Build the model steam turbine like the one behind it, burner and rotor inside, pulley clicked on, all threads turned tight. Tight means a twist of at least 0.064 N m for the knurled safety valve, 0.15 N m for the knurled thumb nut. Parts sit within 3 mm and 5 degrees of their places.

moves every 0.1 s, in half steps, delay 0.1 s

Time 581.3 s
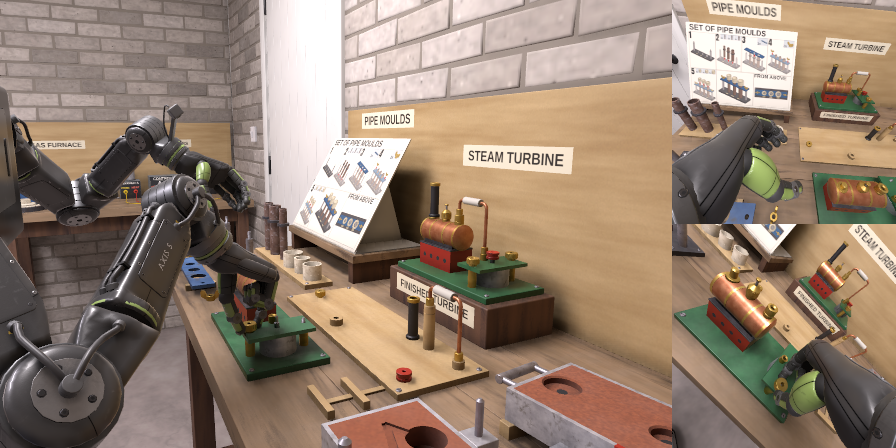C511 R466572427502600502577497564007t513531624i516560625m506545563r490543556l478541551e440559342 L444538501545577454429499430062t515492624i521415625m504414626r487414622l472412609e346542535

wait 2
Rt503508498i501493498
Rt500501500i500499500
Rt500498500i500502500
Rt500497500i499503500
Ri500502500
Ri500501500
hold
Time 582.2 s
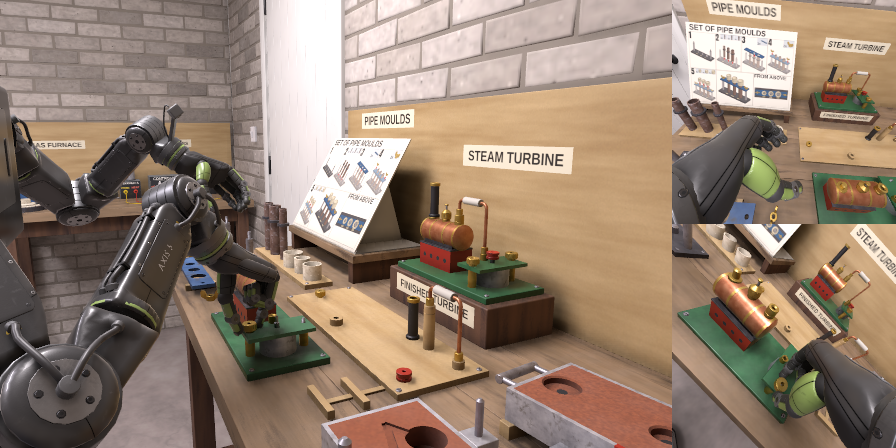C511 R466572427502600503577497564012t513527624i516563625m506545563r490543556l478541551e440559341 L444538501545577454429500430062t515492624i521415625m504414626r487414622l472412609e346542535

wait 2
Rt501497500i499506500m500500502r500498502l500499502
Ri499507500m500499507r500498506l501498505
Rt502498500i499507500m500499505r500500505l500499504
Ri500502500m500497505r500500503
R498486500i500499500m500499504r500500502l500500502
R500462500m500499504r500500502
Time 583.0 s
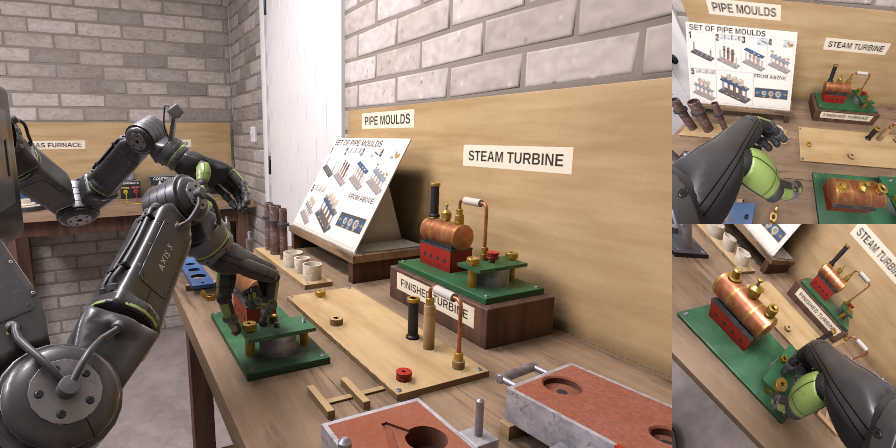C511 R466572427502600503577497564017t515525624i515571625m506543569r490541561l478540555e440559341 L444538501545577454429500430062t515492624i521415625m504414626r487414622l472412609e346542535

R504442515500498500500t500498500i500501500r500500502
R513434540500496500500i500501500m500501502r500500502l501500502
R521440563500494500500r500500502
R527454580498492500500
R530466588498490500500m500501501r500500501l500500501
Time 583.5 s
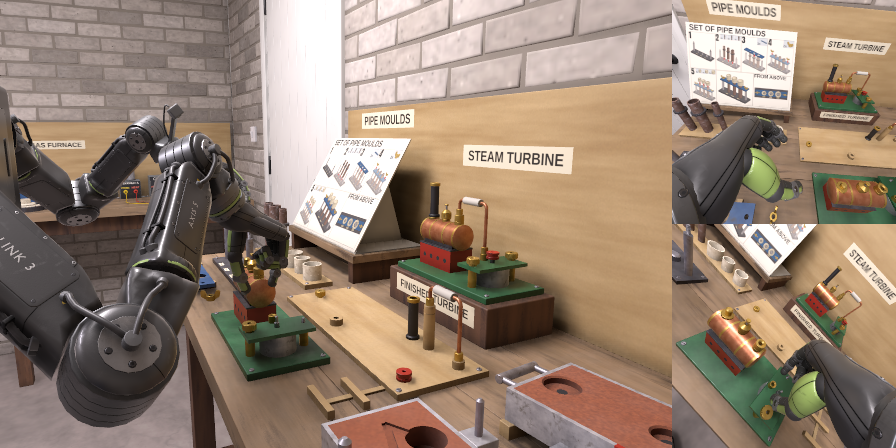C511 R470558437502600503575497567019t515523624i515571625m506543573r490541565l479540558e449554354 L444538501545577454429500430062t515492624i521415625m504414626r487414622l472412609e346542535

R532476590500490500500r500499501
R531484592502490500500
R533490595502488498500l501499501
R533498595500488498500e519454563
R533504593500490498500e517450558
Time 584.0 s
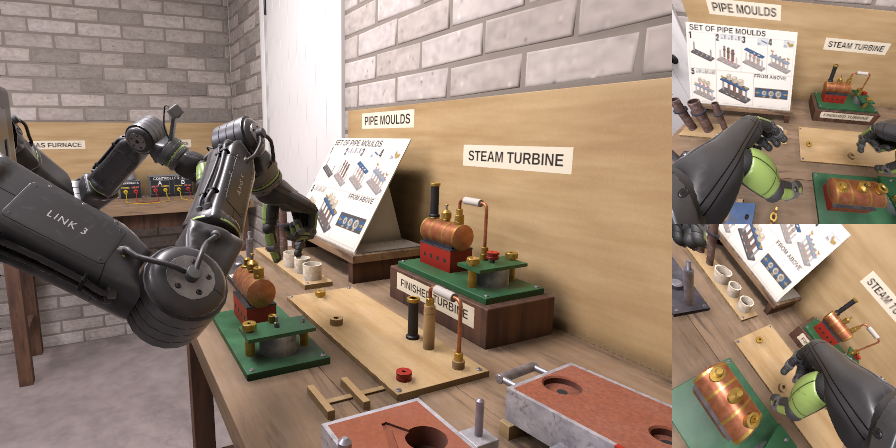C511 R479553466501600501566499575019t515523624i515571625m506544574r490540566l479539560e456543381 L444538501545577454429500430062t515492624i521415625m504414626r487414622l472412609e346542535

R534510591502490498500
R532518590502490500500
R530526584502490498500
R526534574502492498500
R521542557502494498500e491472545
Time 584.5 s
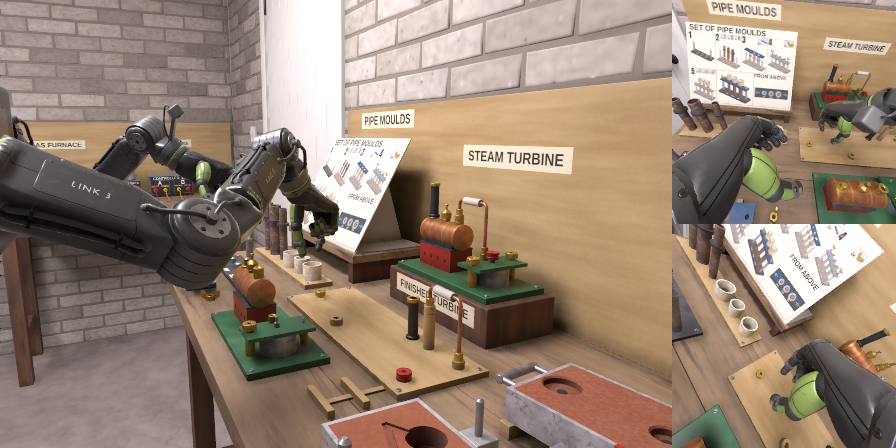C511 R487558488501600501560499580019t515523624i515571625m506544574r490540566l479539560e455535396 L444538501545577454429499430062t515492624i521415625m504414626r487414622l472412609e346542535

R515548540502496498500e499472528
R512548522502498498500e500482514
R505544507e502494502
R500534498e502498496
R500522496e502498496
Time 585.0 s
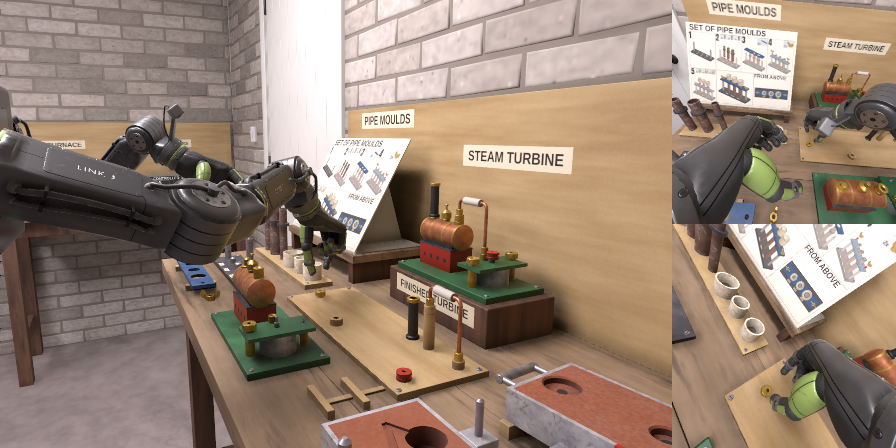C511 R490570497501600501558498582019t515523624i515571625m506544574r490540566l479539560e454530403 L444538501545577454429499430062t515492624i521415625m504414626r487414622l472412609e346542535

R500510496e502496500
R498504496e502496498
Re502494498
R498500498
R498498498
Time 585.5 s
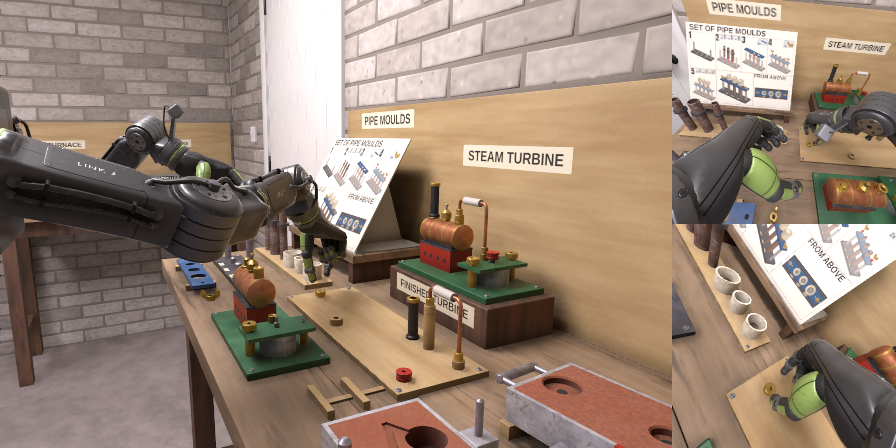C511 R490573497502600502558498582019t515523624i515571625m506544574r490540566l479539560e455529402 L444538501545577454429499430062t515492624i521415625m504414626r487414622l472412609e346542535

hold
hold
R498512496500498502500e500496502
R499524494e502494500
R501528494e500500502
R500528496e498502504
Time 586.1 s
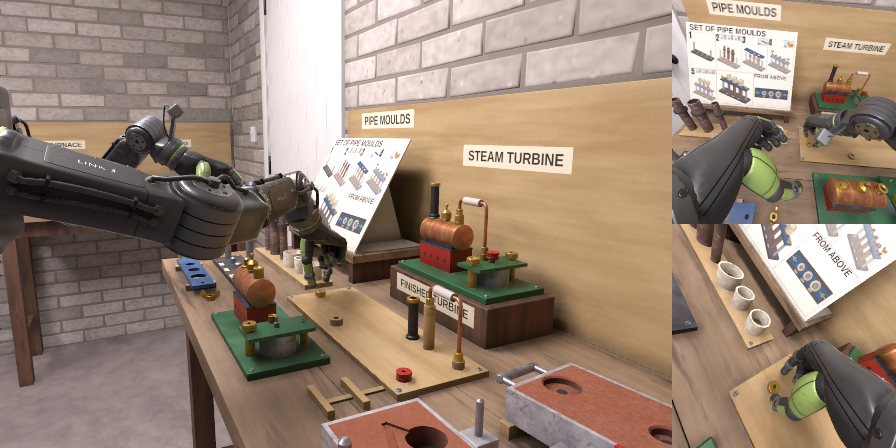C511 R490576497501600501557499582019t515523624i515571625m506544574r490540566l479539560e455528402 L444538501545577454429500430062t515492624i521415625m504414626r487414622l472412609e346541535

R498526496e498502504
R498518496e500498504
hold
hold
hold
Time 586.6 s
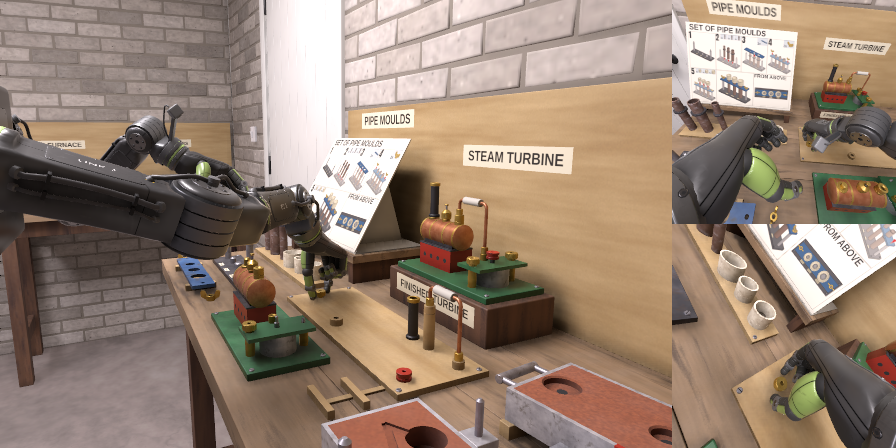C511 R490582496500600501557499582019t515523624i515571625m506544574r490540566l479539560e456528402 L444538501545577454429499430062t515492624i521415625m504414626r487414622l472412609e346542535

Rt501505500i500495500
hold
Rt500504500i500495500
Rt500504500i500495500
Ri500495500
Rt500504500i500494500
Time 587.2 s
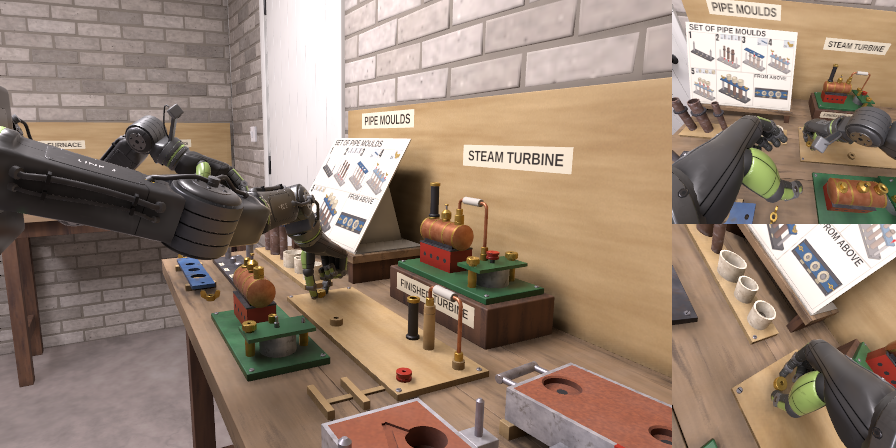C511 R490582496500600501557499582010t515529624i515565626m506544574r490540566l479539560e455528402 L444538501545577454429500430062t515492624i521415625m504414626r487414622l472412609e346541535

Rt500501500i500496500
Rt500503499i501495498l500501499
Rt500508498i501492497m500500497r500500497l500500498
Ri501492497l501500497
R498488496i501494498m500500497r500500497l501500497
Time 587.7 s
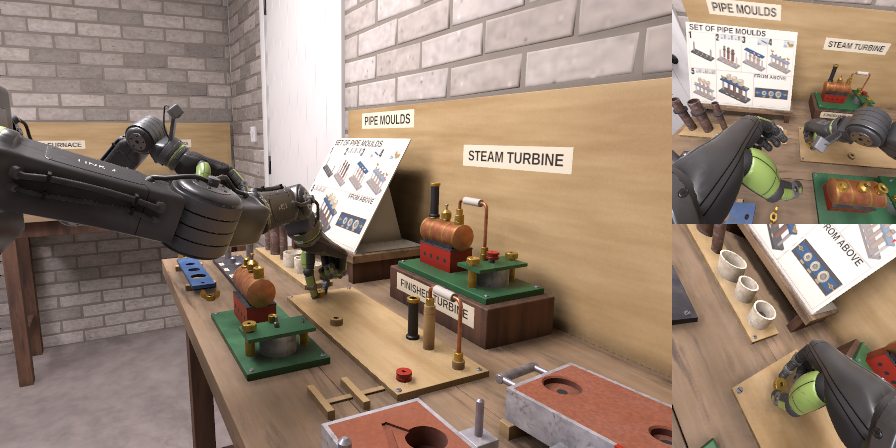C511 R490582496500600501557499582008t515530624i515561625m506544572r490540564l479539558e455528402 L444538501545577454429499430062t515492624i521415625m504414626r487414622l472412609e346542535

R499468494t501505499i500497500m500500497r500500497
R499456476500498500500m500500497r500500497l500500498
R496456447500494500500i500496499m500500497r500501498l500501498
R495460421500492502500t501505499i501494498
R493464407500490502500t501506499m500500498r500501499
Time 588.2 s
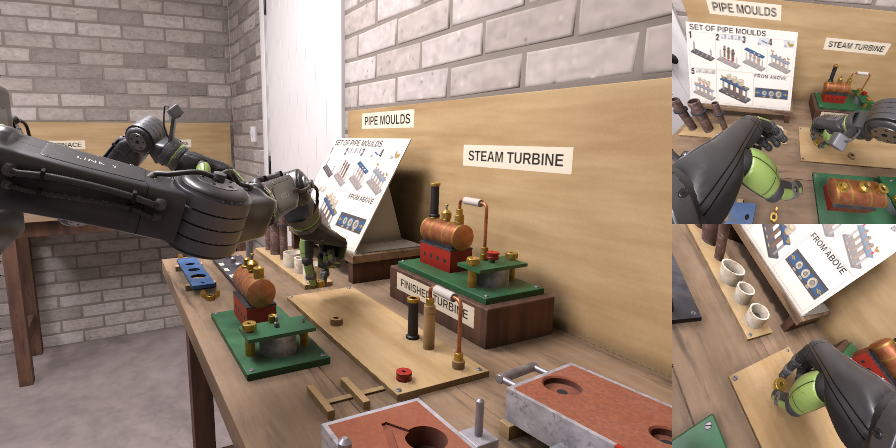C511 R490573489501600501555499584008t515530624i515562626m507544568r490540560l479540554e460526395 L444538501545577454429499430062t515492624i521415625m504414626r487414622l472412609e346542535

R490470398500486502500t501507498i501493498m500500498r500501498l500501499
R490474396500484500500t501508498m500500498e520490396
R490476396500486502500t501509498i501492498m500500497r500501498l500501498
R490480398500486502500r500501498
R489486402500486502500m500501498l500501498
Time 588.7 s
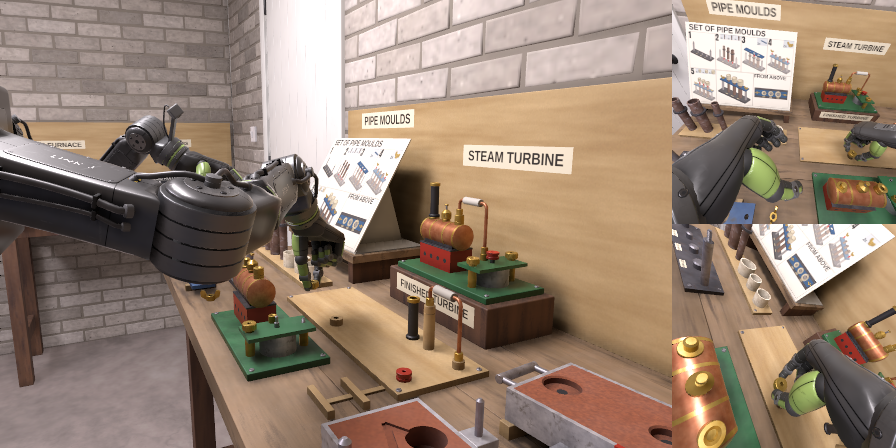C511 R488566459501600502543498590008t515530624i515562626m507544564r490542558l478541552e466525361 L444538501545577454429499430062t515492624i521415625m504414626r487414622l472412609e346542535

R491490408500486502500r500501498
R494494419500490502500
R494498431500492500500
R494506445
R497514461500496502500
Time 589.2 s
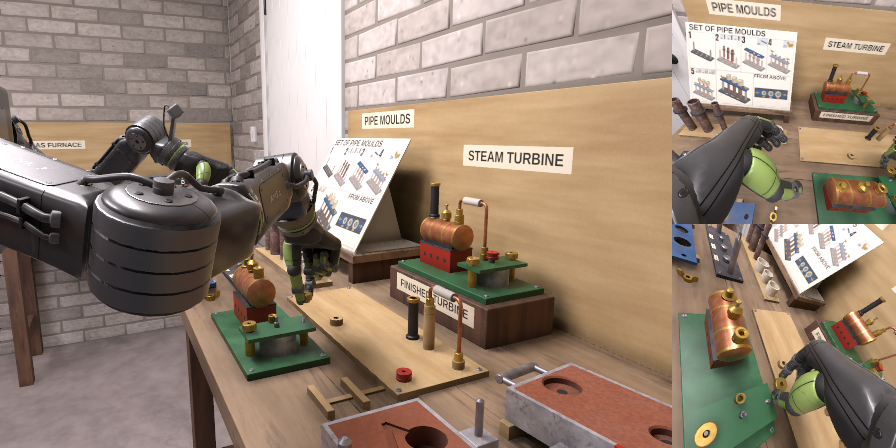C511 R486565439501600502535498594008t515530624i515562626m507545563r490543556l478542551e462524341 L444538501545577454429500430062t515492624i521415625m504414626r487414622l472412609e346542535

R497518477
R497514490
R498508498
hold
R498500500
